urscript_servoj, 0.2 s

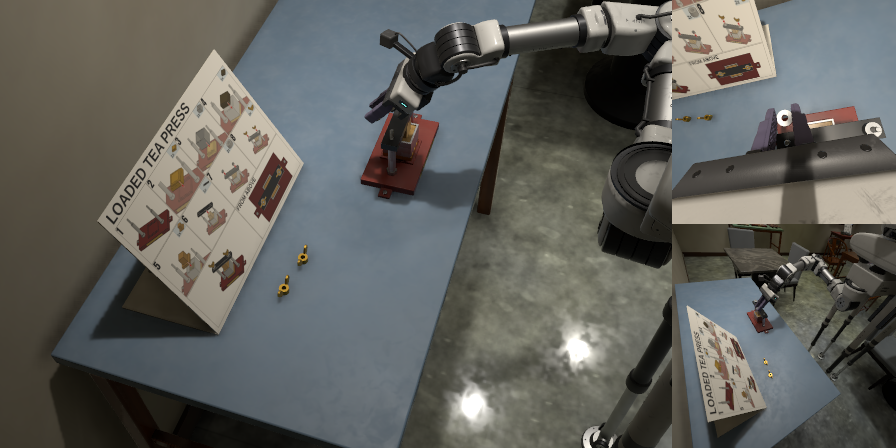R joints 85 101 -81 124 -96 56 34, 744 -111 167, 63 14 -77, 22 -98 0, 21. Torso joints 567. Base. Camera 236 787 1127, 35 -51 -78, -86 -51 -6
servoj([1.4788, 1.7699, -1.4148, 2.1599, -1.6833, 0.9834, 0.5894])
rq_move(207)
set_torso([0.567])
set_base([0.000, 0.000, 0.0000])

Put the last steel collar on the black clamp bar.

servoj([1.5531, 1.7837, -1.3777, 2.2504, -1.6844, 1.0009, 0.6532])
rq_move(255)
